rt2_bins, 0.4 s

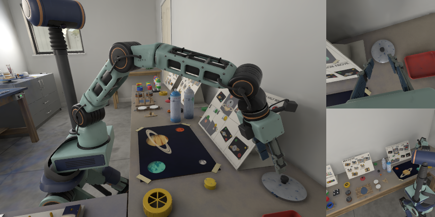R 637 -382 927, 45 2 -89, 1 -100 -2, 52. Base. Camera 252 -743 1256, 15 93 -34, 99 -17 -3

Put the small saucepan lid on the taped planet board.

0 163 126 113 129 121 127 159 128 128 128
